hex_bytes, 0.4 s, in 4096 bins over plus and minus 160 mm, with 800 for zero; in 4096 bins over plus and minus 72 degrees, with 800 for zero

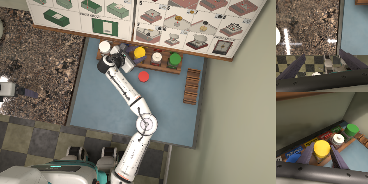R 18 1031 359, 57 69 44, 61 0 -79, 58. L -500 880 120, 0 100 0, 100 0 -2, 128. Base. Camera 1158, 1 99 15, 100 -1 0

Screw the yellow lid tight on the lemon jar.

7FF7FC7FE7FD7FA80F721800800800800800800000800800800
